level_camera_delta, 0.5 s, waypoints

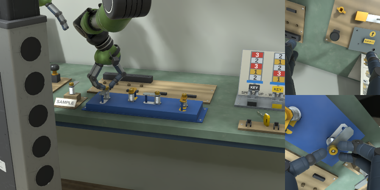R -130 496 1378, -7 100 -5, -87 -9 -49, 18, tips 0 -18 130, 12 17 131, -12 17 131. L -368 337 1613, 14 99 -2, -98 15 10, 126, tips 0 75 145, 12 -74 147, -12 -74 147. Base. Camera 552, -1 35 94, 100 1 0

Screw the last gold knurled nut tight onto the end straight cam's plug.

R501499500501382501499t500500500i500500500m500500500 L500500500 B500500500
